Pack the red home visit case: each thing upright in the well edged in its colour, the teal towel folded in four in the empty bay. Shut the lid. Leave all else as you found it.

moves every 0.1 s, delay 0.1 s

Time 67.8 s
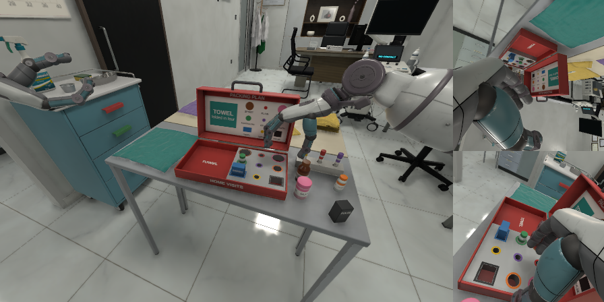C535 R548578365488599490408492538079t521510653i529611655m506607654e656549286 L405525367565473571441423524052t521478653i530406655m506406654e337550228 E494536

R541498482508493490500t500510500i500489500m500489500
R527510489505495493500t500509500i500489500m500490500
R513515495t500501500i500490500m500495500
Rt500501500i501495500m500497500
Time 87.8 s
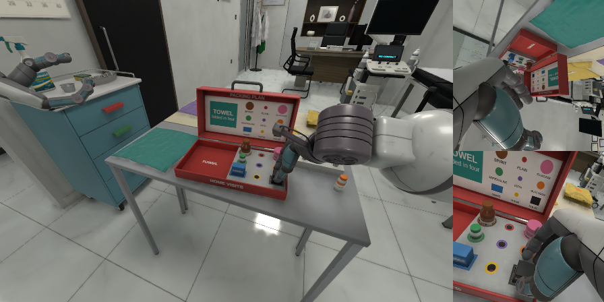C535 R541588350475596510534499594035t522528653i531583655m506585654e656548286 L405525367565473571441423524052t521478653i530406655m506406654e337550228 E494536

R535475519498499494500e510484486
R539480523497498493500i499501500
R541485525497498492500
R542488526497498492500
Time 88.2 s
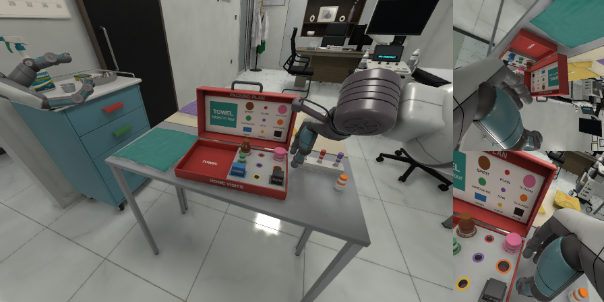C535 R553578357482598507532500595036t522529653i530586655m506586654e660542281 L405525367564473571441423524052t521478653i530406655m506406654e337550228 E494536

R543493526497499492500
R543496527497499492500e504495493
R542500526498499492500e504494493
R538504523498499493500
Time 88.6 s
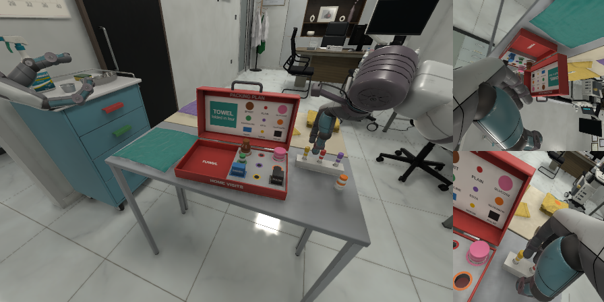C535 R571575368492600502530501595036t522529653i530586655m506586654e662541277 L405525367564473571441423524052t521478653i530406655m506406654e337550228 E494536

R526511516499499495500
R514516509
R505513503500500498500
hold
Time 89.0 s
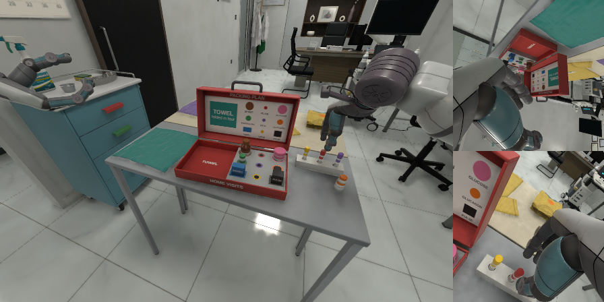C535 R582578375499600500528501596036t522529653i530586655m506586654e663540275 L405525367564473572441423524052t521478653i530406655m506406654e337550228 E494536

hold
hold
hold
R499504500t500504500i500495500m500496500
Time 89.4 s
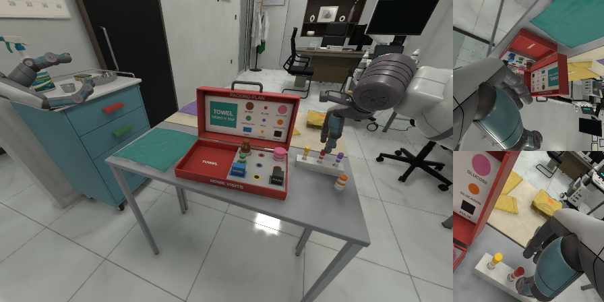C535 R582579375500600500529500596036t522529653i530586655m506586654e663541275 L405525367564473571441423524052t521478653i530406655m506406654e337550228 E494536

R498508499t500506500i500494500m500495500
R497511498i500493500m500495500
R498511499t499505500i500493500m500495500
R499511500t499504500i500494500m500495500
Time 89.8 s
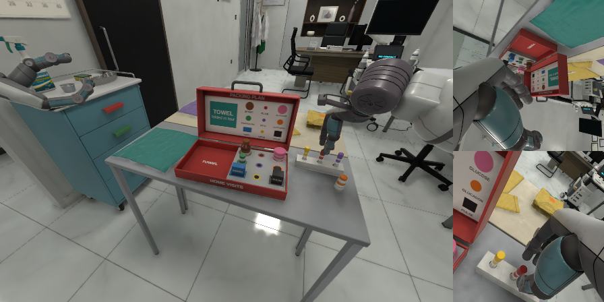C535 R582581375500600500529500596028t522533653i530581655m506582655e663542275 L405525367565473571441423524052t521478653i530406655m506406654e337550228 E494536

R500511500t500504500i500493500m500495500
R500511500t500505500i500493500m500495500
R500509500t500505500i500493500m500495500
R500505500t500505500i500493499m500495500
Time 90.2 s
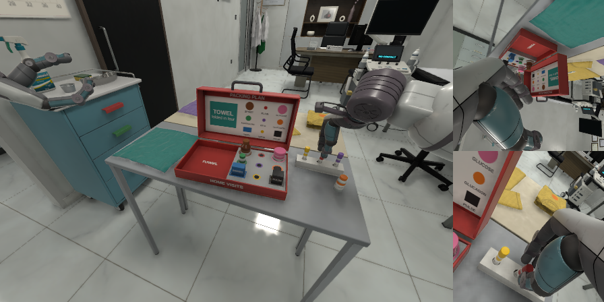C535 R581586375500600500529500596016t521538653i530574655m506576655e663543275 L405525367565473571441423524052t521478653i530406655m506406654e337550228 E494536

Rt500505500i500494499m500495500
Rt500501499i500498499m500499499
R500499500t500505498i500497499m500499499
R500489500
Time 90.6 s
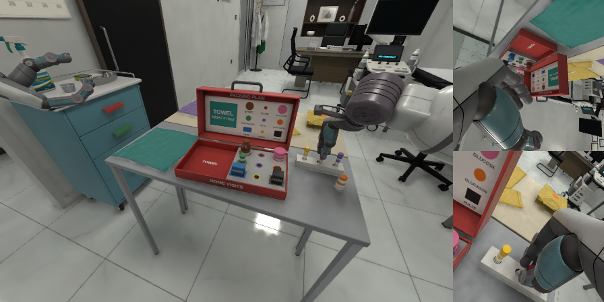C535 R581588375500600500529500596007t522542654i530567655m505572655e663543275 L405525367565473571441423524052t521478653i530406655m506406654e337550228 E494536

R499477500t500506498
R491468500t500505499m500498499
R480469500e491490517
R465474500
